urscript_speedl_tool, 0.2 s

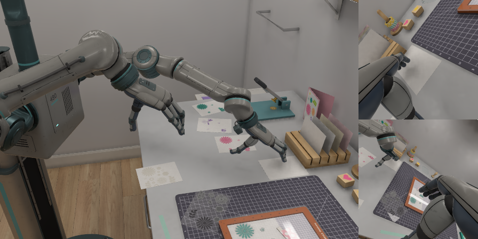R -62 438 690, 0 100 0, 100 0 1, 93, tips 15 -10 122, 21 103 119, 4 105 123, -13 105 119, -28 101 98. L 242 703 893, -13 99 3, -98 -14 13, 93, tips 15 37 105, 21 -131 99, 4 -132 102, -12 -132 100, -32 -124 77. Camera 1508, -1 52 85, 100 2 0

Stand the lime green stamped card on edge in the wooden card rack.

speedl(in_tool([0.000, 0.000, 0.000, 0.00, 0.00, 0.00]), a=5) # right
rq_move(0) # right
set_thumb([0.000, 0.000, 0.000]) # right
set_index([0.000, 0.000, 0.000]) # right
set_middle([0.000, 0.000, 0.000]) # right
set_ring([0.000, 0.000, 0.000]) # right
set_little([0.000, 0.000, 0.000]) # right
speedl(in_tool([0.001, -0.008, 0.055, 0.00, 0.00, 0.00]), a=5) # left
rq_move(0) # left
set_thumb([0.000, 0.000, 0.000]) # left
set_index([0.000, 0.000, 0.000]) # left
set_middle([0.000, 0.000, 0.000]) # left
set_ring([0.000, 0.000, 0.000]) # left
set_little([0.000, 0.000, 0.000]) # left
